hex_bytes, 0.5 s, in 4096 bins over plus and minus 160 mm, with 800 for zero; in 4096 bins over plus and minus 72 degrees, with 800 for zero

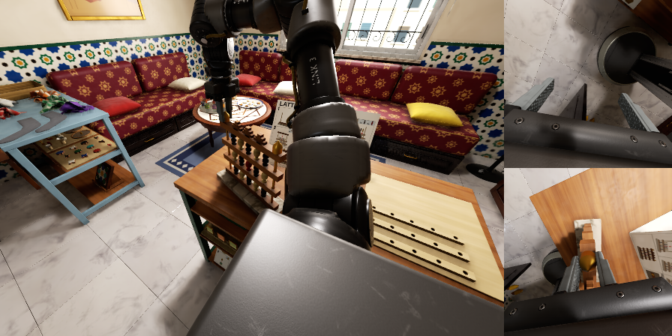R -94 273 614, 0 100 0, 64 0 77, 26. L -329 365 -7, 0 100 0, 96 0 -27, 110. Base. Head -62 40. Camera 1340, 0 64 77, 100 0 0

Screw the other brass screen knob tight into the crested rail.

8038048027FC802E81FFF800800800800800800000800800800800800
